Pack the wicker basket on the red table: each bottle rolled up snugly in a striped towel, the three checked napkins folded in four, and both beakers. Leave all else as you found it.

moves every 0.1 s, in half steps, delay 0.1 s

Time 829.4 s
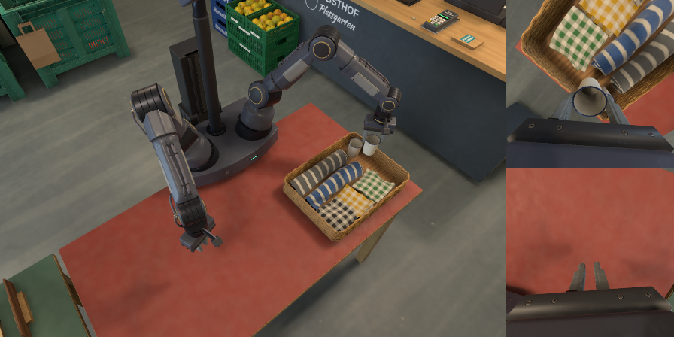C554 R456759361500600499444499417016e428658421 L621766479500600499402500521057e559666504

L502498504500498500497
L500498502500500500497
L498498502500500500497
hold
L498498502500500500497
L498498502500500500497
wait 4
L496500500
hold
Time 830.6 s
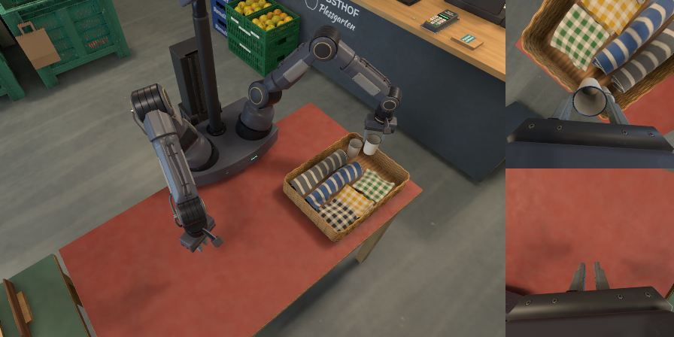C554 R456759361500600499444499417016e428658421 L622766479500600499402500520057e559666504

L498498500500502500497
hold
hold
L498498502
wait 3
L498504502
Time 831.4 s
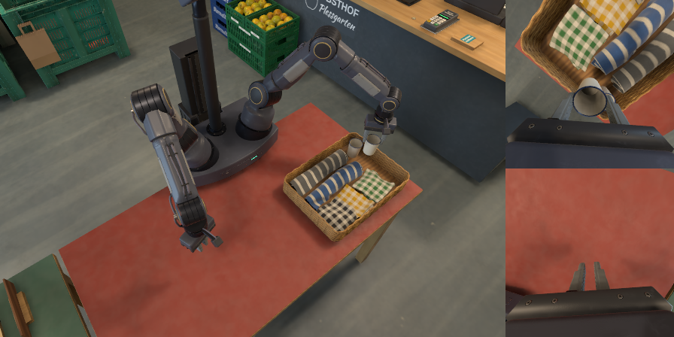C554 R456759361500600499444499417016e428658421 L621766479500600500402500521057e559666504

L498510502
L500520502
L500526502500498498500
L498530502e508512483
L500532502
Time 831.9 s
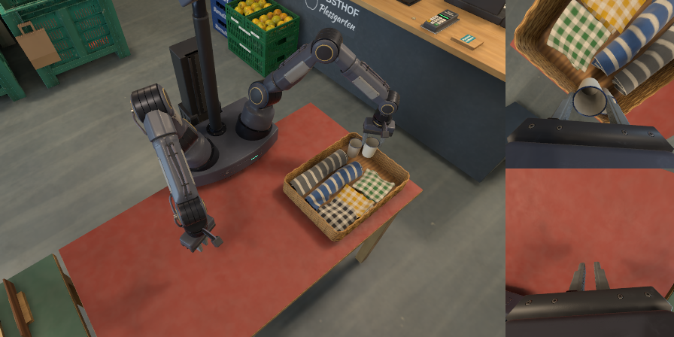C554 R456759361500600499444499417016e428658422 L622772479500600500402500520057e561668502

L498534502500500500497
L498534504
L498534502
L500534502
L500532500
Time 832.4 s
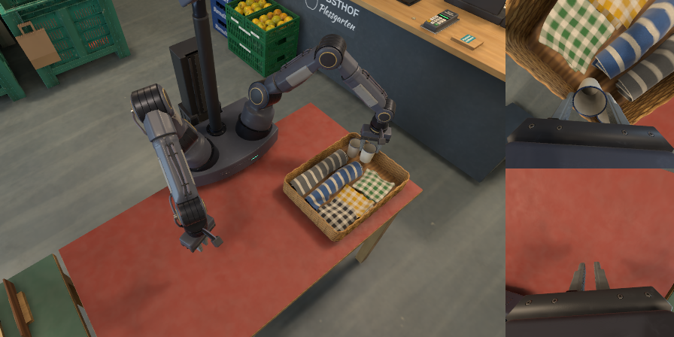C554 R456759361500600499444499417016e428658422 L622782479500600500402500520057e565673499

L498528500
L498520502
L498512502
L500504502
L498500502
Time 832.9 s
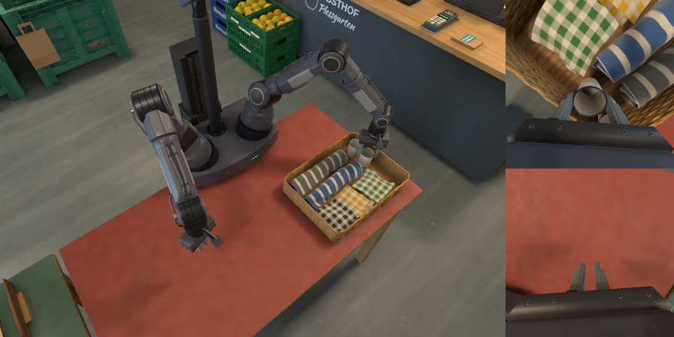C554 R456759361500600499444499417016e428658422 L622787479500600500402500520057e567675498

hold
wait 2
L500500502
hold
L498502500
L498504500
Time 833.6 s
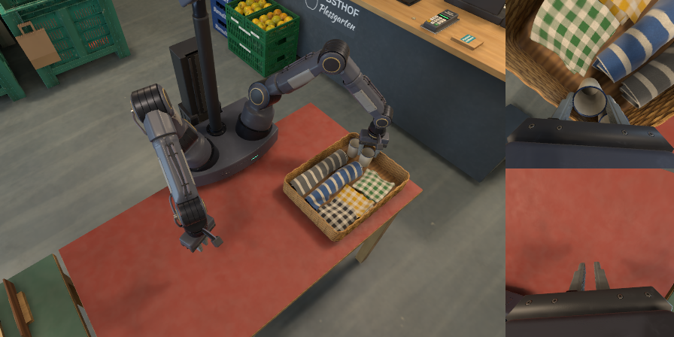C554 R456759361500600499444499417016e428658422 L622788479500600500402500520057e567675498

L498504502500502500500
L498504502
L498504502
L500504500
L500498502
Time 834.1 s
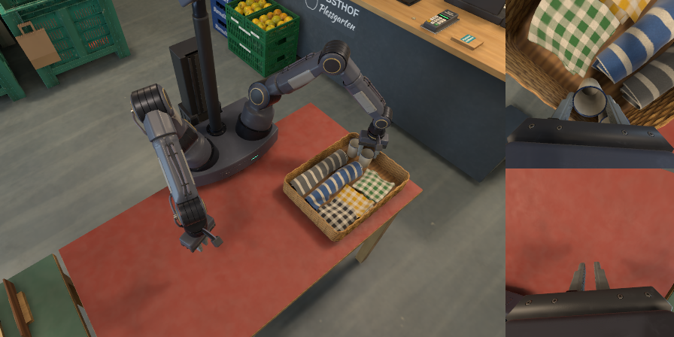C554 R456759361500600499444499417016e428658422 L622789479500600500402500521057e568676498

hold
hold
hold
hold
hold
L498498500500500500510
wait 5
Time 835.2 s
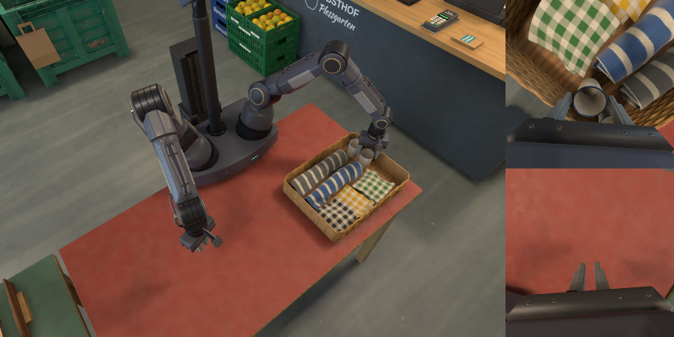C554 R456759361500600499444499417016e428658422 L622789479500600500402500521067e568676498

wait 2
L498492502
L498484502
L498474502
L498466502
L500462502
L500462502
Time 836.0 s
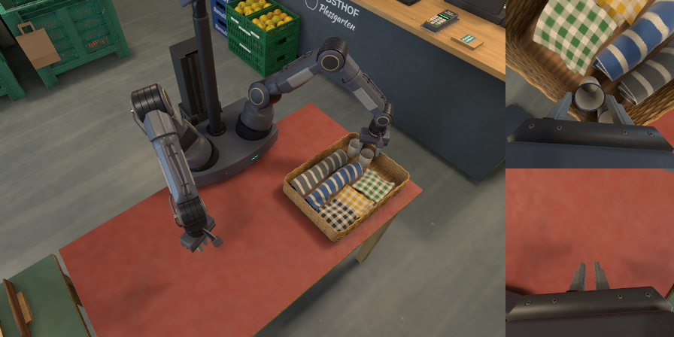C554 R456759361500600499444499417016e428658422 L621783479500600500402500521067e565673500

L500460500
L498464500
L498470502
L498480502
hold
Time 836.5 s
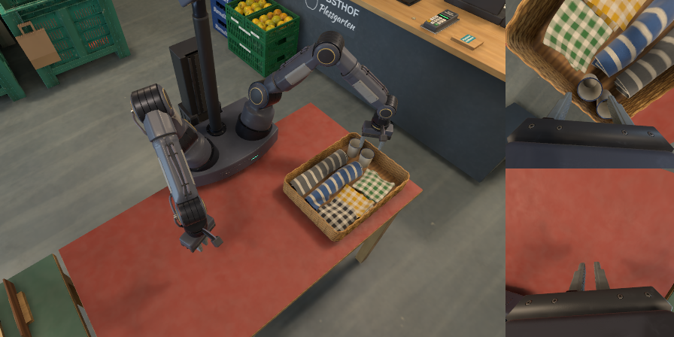C554 R456759361500600499444499417016e428658422 L622774479500600500402500521067e562669502

L498496502
hold
hold
R498498502500500500540 L494492499498496500540
R498498502500500500540 L486484496496492500540
R498498502500500500540 L479474492494488501540
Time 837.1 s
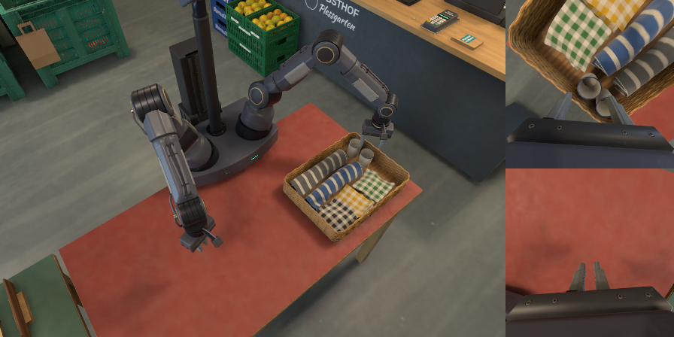C554 R456759361500600499444499417016e428658422 L621772479500600499402500519067e560668503

R498500502500500500540 L471466489492484501540
R500500500500500500540 L463454488488480501540
R498500502500500500540 L457446485486476500530
R498498502500500500540 L451446484486472500500
R498498502500500500533 L449450484486472500500
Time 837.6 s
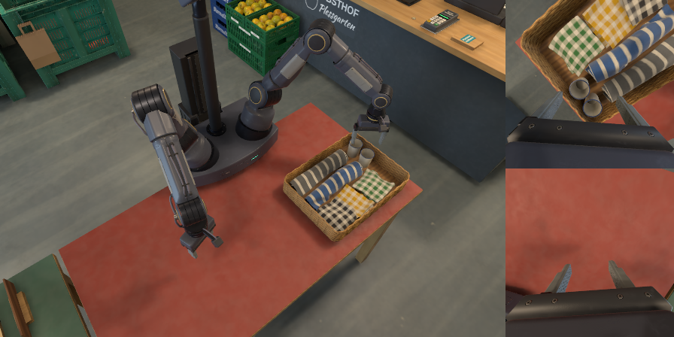C554 R456759361500600499444499417085e428658422 L612761475501599489400501501107e550660512

L447454484486472498500
L445460486484472498500
L441468487484472496500
L441472489486472496500
L441474487486472496500
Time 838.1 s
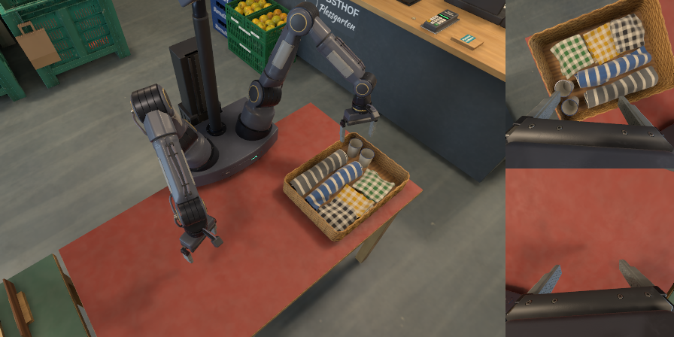C554 R456759361500600499444499417110e429658421 L597751471508597476404502473110e537654528

L439474487487472494500
L441474489487472494500
L443474492486474496500
L449478492488476497500
L457482491490480497500
